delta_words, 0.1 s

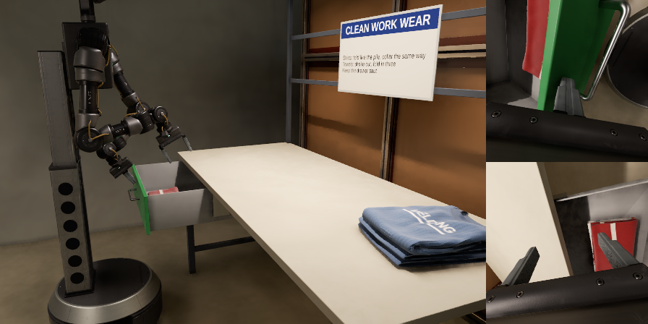R -296 399 1741, 41 90 16, -84 44 -32, 96. L -575 580 1926, 53 82 20, -77 57 -29, 0. Base. Camera 1340, 0 24 97, 100 1 0

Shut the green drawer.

R right 1 L right 14 away 5 tipaway 0 open 1 B500500500
